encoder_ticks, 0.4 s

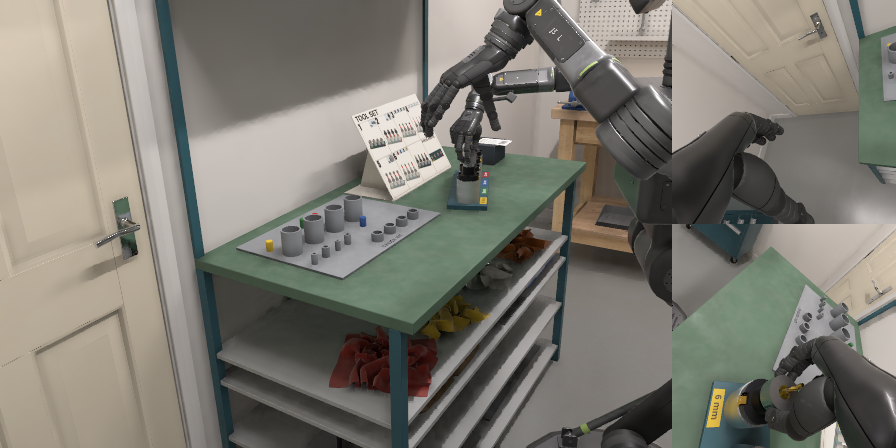R joints 110 81 -114 82 -51 72 108, 411 -465 157, 0 0 -100, 42 91 0, 35, tips 15 19 124, 24 69 125, 6 70 125, -10 43 56, -22 41 51. L joints 125 60 -80 111 86 -105 61, 405 291 423, 0 0 -100, -97 -25 0, 96, tips 15 12 123, 21 -106 124, 4 -106 125, -13 -107 122, -28 -104 102. Torso joints 338. Base. Camera 362 1362 668, 23 -90 -37, -97 -23 -5
3299,2974,755,2979,1464,2867,3273,35,15,19,124,24,69,125,6,70,125,-10,43,56,-22,41,51,3468,2736,1139,3311,3029,857,2741,96,15,12,123,21,-106,124,4,-106,125,-13,-107,122,-28,-104,102,338,0,0,2048

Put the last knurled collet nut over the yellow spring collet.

3255,2805,733,2773,1536,3142,2831,41,14,16,124,24,72,125,6,73,125,-10,43,56,-21,41,52,3470,2735,1141,3308,3030,855,2739,96,15,12,123,21,-106,124,4,-106,125,-13,-107,122,-28,-104,102,336,0,0,2048
